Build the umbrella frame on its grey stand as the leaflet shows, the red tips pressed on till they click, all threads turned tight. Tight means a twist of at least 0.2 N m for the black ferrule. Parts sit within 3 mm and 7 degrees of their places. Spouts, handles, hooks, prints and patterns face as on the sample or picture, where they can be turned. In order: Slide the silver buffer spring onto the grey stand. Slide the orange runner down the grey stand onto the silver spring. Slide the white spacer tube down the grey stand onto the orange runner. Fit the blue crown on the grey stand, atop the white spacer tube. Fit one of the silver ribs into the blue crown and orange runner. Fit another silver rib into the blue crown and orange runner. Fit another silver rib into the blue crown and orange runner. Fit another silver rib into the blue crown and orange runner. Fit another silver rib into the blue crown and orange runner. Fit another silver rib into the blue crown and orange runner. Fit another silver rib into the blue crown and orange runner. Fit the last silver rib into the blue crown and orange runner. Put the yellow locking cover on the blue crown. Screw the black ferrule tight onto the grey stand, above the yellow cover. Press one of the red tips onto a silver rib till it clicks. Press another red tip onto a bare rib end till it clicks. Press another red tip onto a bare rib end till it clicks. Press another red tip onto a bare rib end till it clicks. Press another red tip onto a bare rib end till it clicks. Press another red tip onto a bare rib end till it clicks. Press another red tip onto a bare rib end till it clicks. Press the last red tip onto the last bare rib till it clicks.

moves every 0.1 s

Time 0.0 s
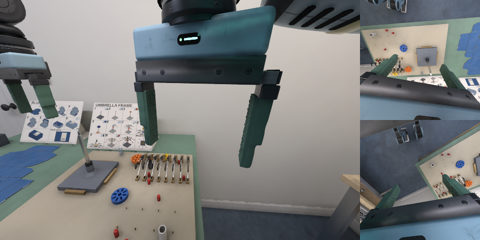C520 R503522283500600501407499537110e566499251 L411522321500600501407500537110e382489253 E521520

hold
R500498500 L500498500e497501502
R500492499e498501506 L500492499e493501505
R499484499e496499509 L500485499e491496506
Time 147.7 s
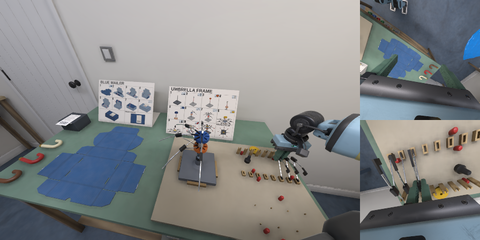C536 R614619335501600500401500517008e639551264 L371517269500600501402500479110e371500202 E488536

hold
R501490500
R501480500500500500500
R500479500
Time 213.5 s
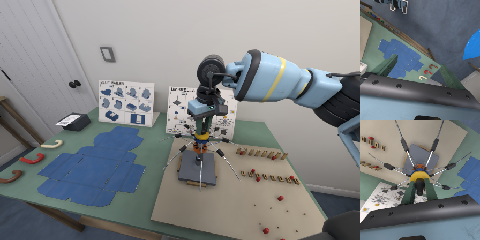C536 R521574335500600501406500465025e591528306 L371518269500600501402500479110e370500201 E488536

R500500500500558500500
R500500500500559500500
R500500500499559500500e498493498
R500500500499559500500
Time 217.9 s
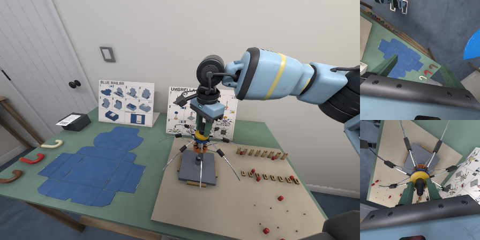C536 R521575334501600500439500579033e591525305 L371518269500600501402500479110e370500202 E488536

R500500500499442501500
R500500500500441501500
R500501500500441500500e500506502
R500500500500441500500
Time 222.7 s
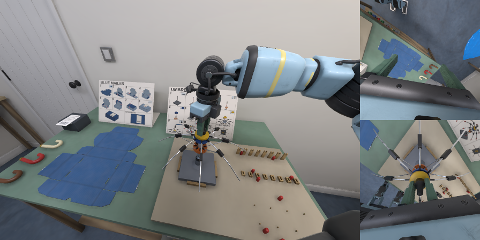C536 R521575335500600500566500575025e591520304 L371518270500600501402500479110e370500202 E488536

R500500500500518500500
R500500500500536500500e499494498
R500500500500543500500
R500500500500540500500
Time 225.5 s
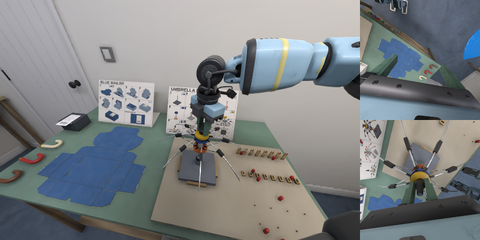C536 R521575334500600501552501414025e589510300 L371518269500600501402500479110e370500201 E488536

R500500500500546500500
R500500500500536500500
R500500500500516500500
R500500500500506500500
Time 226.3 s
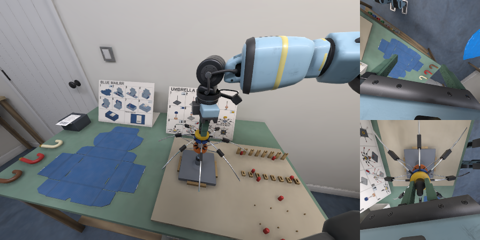C536 R521575334500600501505501400031e588508299 L371518269500600501402500479110e370500201 E488536

hold
hold
R500500500500496500500
R500500500500475500500
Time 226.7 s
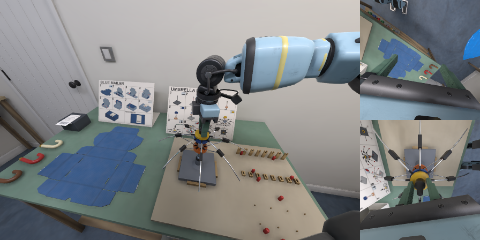C536 R521575334500600501512501401033e588508299 L371518269500600501402500479110e370500201 E488536

R500500500500453500500e504508503
R500500500500443500500
R500500500500442500500
R500501500500442500500e502510504
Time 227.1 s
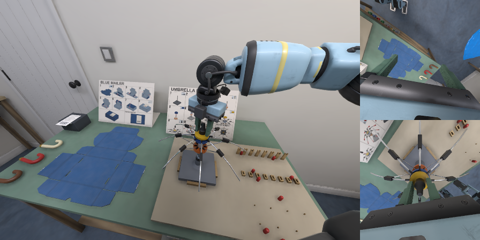C536 R521575334500600500576500435033e589513301 L371518270500600501402500479110e370500202 E488536

R500500500500441500500
R500500500500441500500
R500499500500441501500e503509503
R500500500500441501500
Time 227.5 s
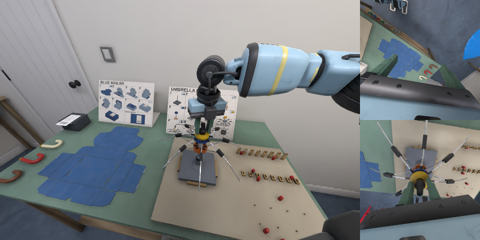C536 R521575335499600500596500529033e591517302 L371518270500600501402500479110e370500201 E488536

R500500500500442500500
R500501500500442500500e500508503
R500500500500441500500
R500500500500441500500
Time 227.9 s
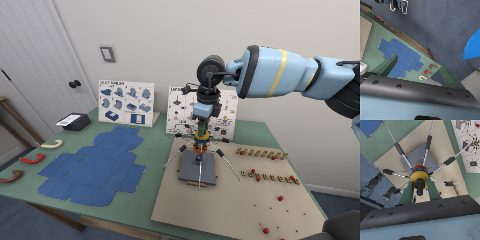C536 R521575334500600500538500593033e591521304 L371518269500600501402500479110e370500202 E488536

R500500500500441500500e500506502
R500500500500441500500
R500500500500441501500
R500501500499442500500e501508502
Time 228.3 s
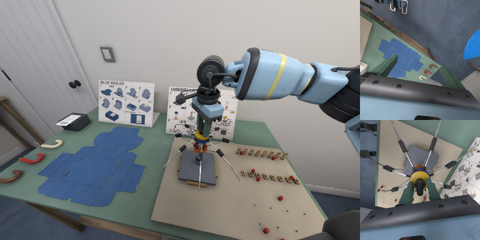C536 R521575335500600500452500588033e591524305 L371518270500600501402500479110e370500202 E488536

R500500500500446500467
R500500500500466500500
R500500500500488500500
R500500500
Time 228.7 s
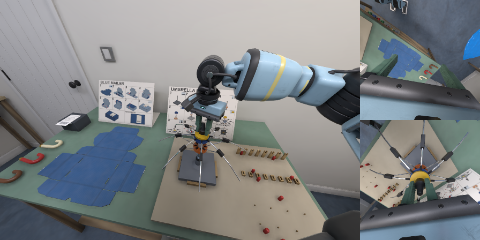C536 R521575335500600500421500561025e591526305 L371518269500600501402500479110e370500201 E488536

hold
hold
R500500500500521500500e501495498
R500500500500543500500
R500500500500552500500
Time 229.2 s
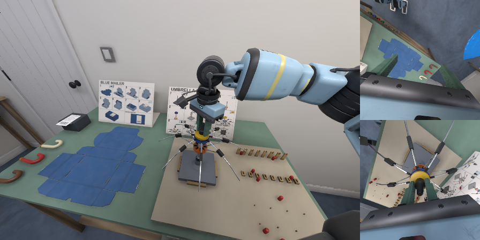C536 R521575335500600500451500587025e591525305 L371518270500600501402500479110e370500202 E488536

R500500500500552499500
R500500500499552499500e500491497
R500500500499549500500
R500500500500533500500
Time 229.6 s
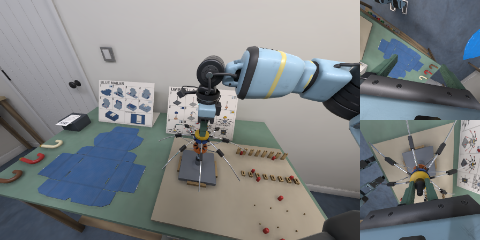C536 R521575335500600500521500598026e591522304 L371518270500600501402500479110e370500202 E488536

R500500500500515500500
R500500500500506500500
hold
hold
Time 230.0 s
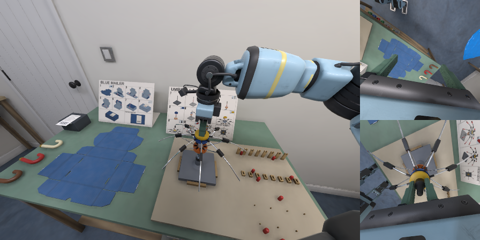C536 R521575335500600500529500596025e591522304 L371518270500600501402500479110e370500202 E488536

R500500500500523500500
R500500500500544499500
R500500500500551499500e498490497
R500500500500552500500
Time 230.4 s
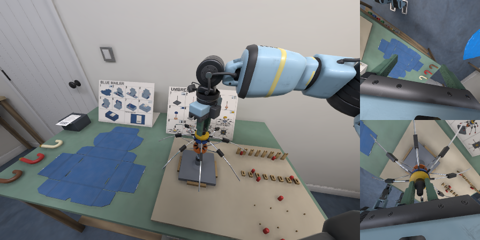C536 R521575335500600500579500561026e591519303 L371518270500600501402500479110e370500201 E488536

R500500500500552500500
R500500500500549500500
R500500500500533500500
R500500500500515500500
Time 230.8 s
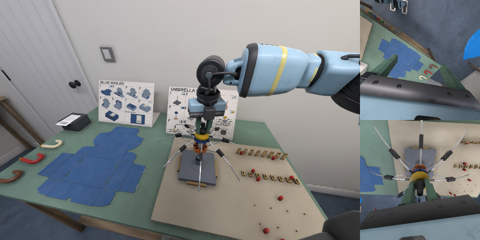C536 R521575335500600500600500508025e590517303 L371518269500600501402500479110e370500201 E488536

R500500500500505500500
R500500500500502500500
hold
R500500500500501500500
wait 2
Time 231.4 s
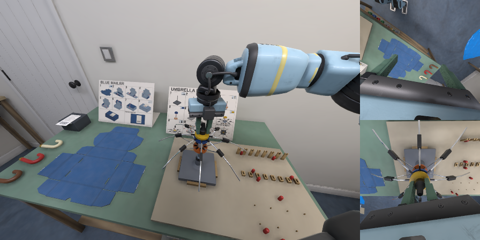C536 R521575335500600500600500506025e590517302 L371518269500600501402500479110e370500201 E488536

R500500500500523500500e500493497
R500500500500544500500
R500500500500552500500
R500500500500552500500
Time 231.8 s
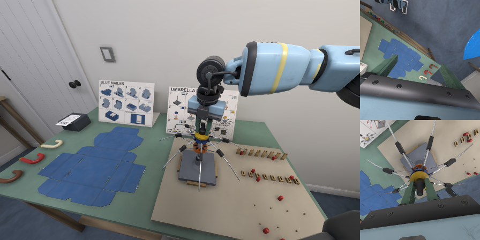C536 R521575335500600500590500455026e590514302 L371518270500600501402500479110e370500202 E488536

R500500500500552500500e496489496
R500500500500549500500
R500499500500533500500
R501499500500515500500
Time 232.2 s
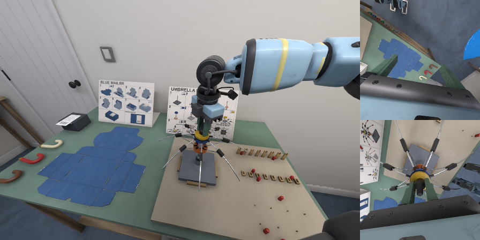C536 R521575334500600501542501409025e589510300 L371518269500600501402500479110e370500201 E488536

R501499500500506500500
hold
R500499500500502500500
hold
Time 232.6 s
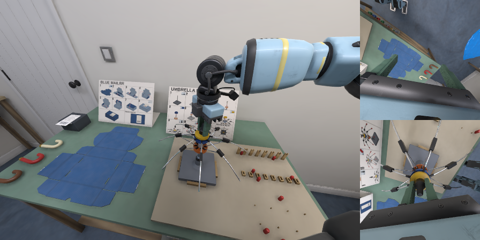C536 R521575334500600501539501408025e589510300 L371518269500600501402500479110e370500201 E488536

hold
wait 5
R500498500500512500500
R500498500500522500500
R500499500500519500500
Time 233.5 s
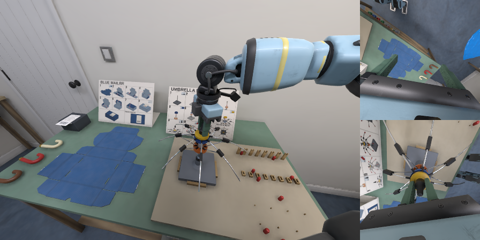C536 R521575334500600501524501403026e589509299 L371518269500600501402500479110e370500201 E488536

R500499500500511500500
R500499500
R500499500500502500500
hold
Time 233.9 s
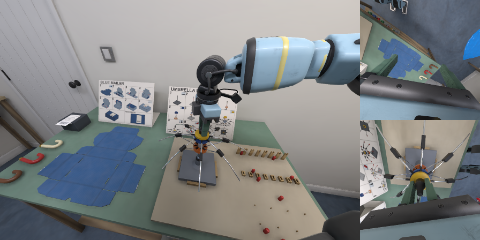C536 R521575334500600501514501401025e588509299 L371518269500600501402500479110e370500201 E488536

hold
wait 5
R500499500500501500540
R500499500500501500540
R500500500500500500538
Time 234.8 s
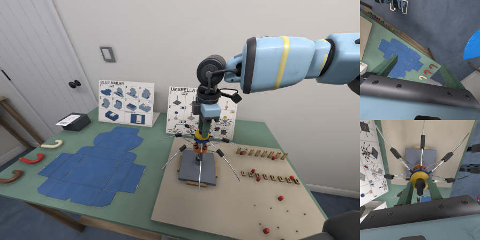C536 R521574335500600501513501401044e588508299 L371518269500600501402500479110e370500201 E488536

hold
hold
hold
hold
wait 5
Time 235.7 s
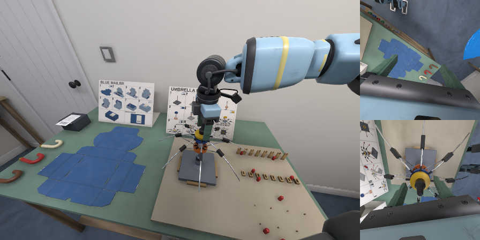C536 R521575335500600501514501401068e588509299 L371518269500600501402500479110e370500201 E488536

R500507500
R499512500
R499509500
R499503500
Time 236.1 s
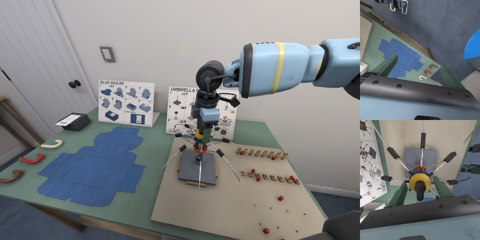C536 R520578335500600501513501401068e588510300 L371518269500600501402500479110e370500201 E488536

hold
hold
R500500500499500500460
R501500500500500500460
R500500500500500500460
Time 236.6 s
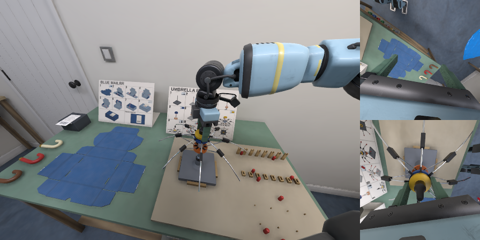C536 R521578334500600500514500401053e588510300 L371518269500600501402500479110e370500201 E488536

R500500500500500500460
R500500500500500500490
R500500500500500500490
R500500500500500500490
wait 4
R500500500500501500500
hold
R500500500500501500500
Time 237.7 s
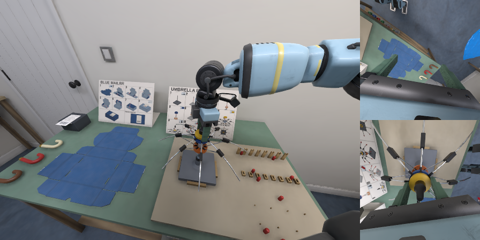C536 R520578334500600500513500401053e588510300 L371518269500600501402500479110e370500201 E488536

R500500500500502500500
hold
hold
hold
hold
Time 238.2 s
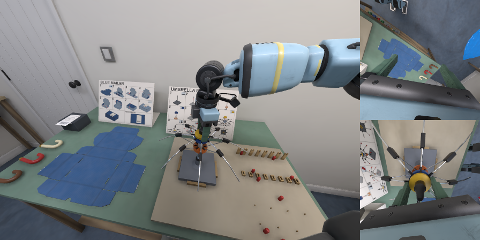C536 R520578334500600500512500401053e588510300 L371518269500600501402500479110e370500201 E488536

hold
hold
hold
R500500500500500500513
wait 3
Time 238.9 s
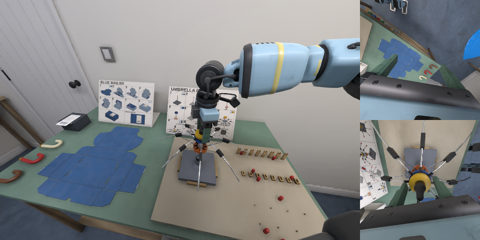C536 R520578334500600500512500401066e588510300 L371518269500600501402500479110e370500202 E488536

hold
hold
R500484500
R502469499500499500500
R511464495499497500500e509485488
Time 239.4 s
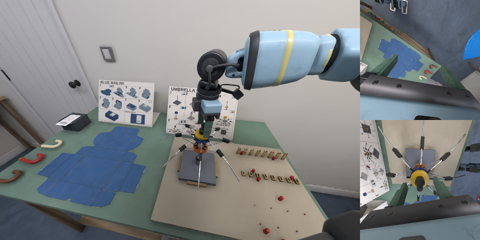C536 R521569334500600500513500401066e589508298 L371518269500600501402500479110e370500201 E488536

R523469490497493501500
R538481482496489502500
R549496476494485503460e551522484
R551508472494483504460e554531482
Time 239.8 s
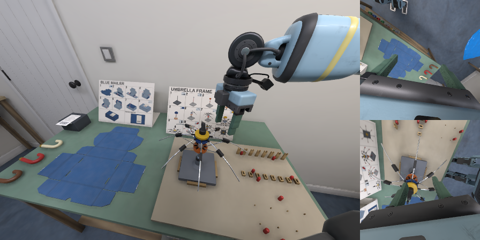C536 R539563325496600493531495405055e604509292 L371518269500600501402500479110e370500202 E488536

R548517469494483504460
R540525466494483505500
R533534464494483505500
R528539464495483505500
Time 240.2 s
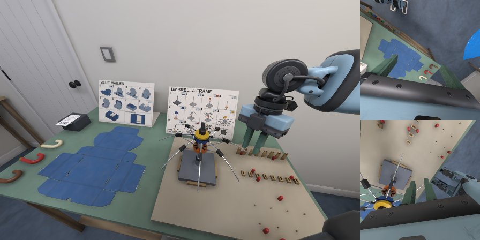C536 R555576310492598484555491417022e624523281 L371518270500600501402500479110e370500202 E488536

R526540464495483505500
R525540464495484506500
R525540464495485506500
R525540463495485506500
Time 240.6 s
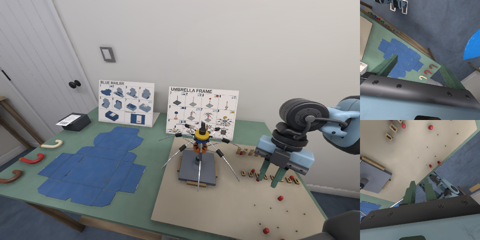C536 R566594294488596474574491433022e636538268 L371518269500600501402500479110e370500201 E488536

R525540463496484507500
R525540464496484508500
R524539465496485508500
R519534471497488506500
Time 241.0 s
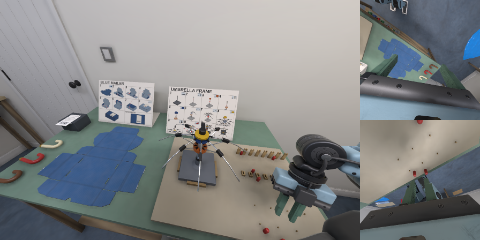C536 R576609280484593466587497451022e643550250 L371518269500600501402500479110e370500202 E488536

R514528477498491505500
R507520485499495503500
R502513492
R500507497
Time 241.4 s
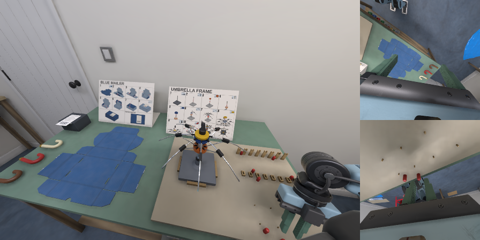C536 R580619272483591463591500458022e645553242 L371518269500600501402500479110e370500202 E488536

hold
hold
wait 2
R495510496
R491519491
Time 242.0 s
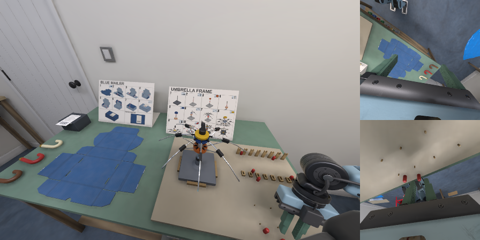C536 R579621271483591463591500458022e645552243 L371518270500600501402500479110e370500202 E488536

R493517491
R496511495
R498507498
R499505498
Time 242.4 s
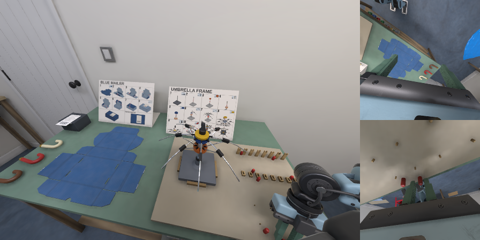C536 R576627269483591463591500458022e644552246 L371518270500600501402500479110e370500202 E488536

hold
hold
R500500500500500500497
R500500500500500500496
